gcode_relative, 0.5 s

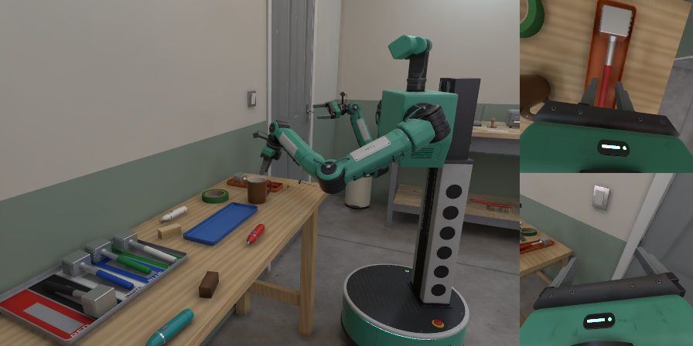R 417 -491 292, 99 15 -7, 17 -90 41, 110. L 687 15 81, 34 -10 -94, -35 -94 -2, 34. Base. Camera 580 1539 523, 8 -96 -28, -100 -8 -1

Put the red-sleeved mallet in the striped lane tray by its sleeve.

T2 G91 G1 X20.0 Y-7.3 Z-52.4
